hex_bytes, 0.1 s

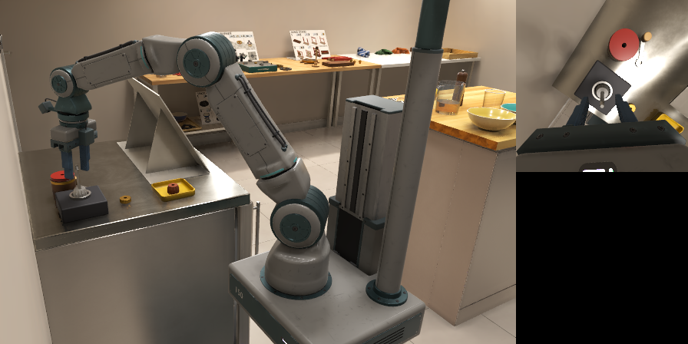R -440 436 1034, -7 100 2, 32 0 95, 48. Base. Camera 552, 1 38 92, 100 -3 0

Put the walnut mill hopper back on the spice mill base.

85382578180E7F68738F7800800800
